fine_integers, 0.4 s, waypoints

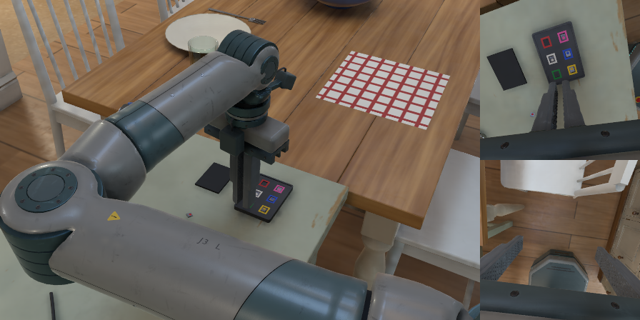R 673 80 199, 0 0 -100, 0 -100 0, 128. L 376 629 39, 0 -1 -100, -16 -99 1, 10. Camera -208 339 666, 68 35 -64, 47 -88 2
67292,8011,19860,31393,-1,-34,12800,37645,62893,3875,31246,-2560,8,975

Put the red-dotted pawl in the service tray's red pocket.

67291,8018,19859,31402,-2,-13,12800,32998,70087,3371,30293,-8162,43,1875
